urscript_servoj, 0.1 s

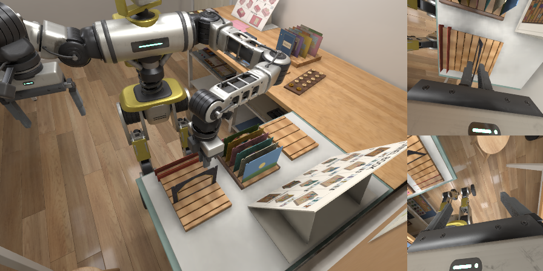R joints -5 119 29 126 -54 89 -135, 298 -286 340, 0 0 -100, 0 -100 0, 110. L joints 85 21 -84 92 86 -95 -12, 448 47 179, -1 1 -100, 99 13 0, 14. Torso joints 436. Base. Camera 795 -110 700, -62 27 -73, 38 92 2
servoj([-0.0954, 2.0809, 0.5042, 2.2006, -0.9396, 1.5555, -2.3590]) # right
rq_move(0) # right
servoj([1.4819, 0.3644, -1.4603, 1.6007, 1.4927, -1.6592, -0.2125]) # left
rq_move(223) # left
set_torso([0.436])
set_base([0.000, 0.000, 0.0000])

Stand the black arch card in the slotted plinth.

servoj([-0.0956, 2.0815, 0.5050, 2.2011, -0.9382, 1.5550, -2.3582]) # right
servoj([1.4597, 0.3049, -1.4734, 1.5293, 1.4615, -1.6312, -0.2265]) # left
